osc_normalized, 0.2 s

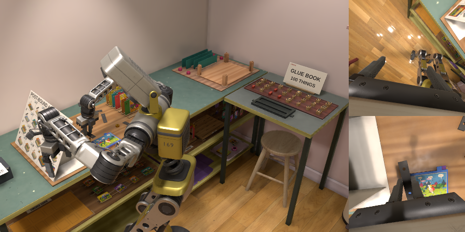R 453 -126 102, 20 -9 -98, -42 -91 0, 22. L 271 378 330, 0 0 -100, 0 -100 0, 110. Base. Camera -422 1243 1185, 23 -81 -54, -96 -27 -1

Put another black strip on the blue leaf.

[-0.167, 0.096, -0.029, -0.005, 0.006, -0.096, 0.70, 0.000, 0.000, 0.000, 0.000, 0.000, 0.000, -1.00, 0.000, 0.000, 0.000]
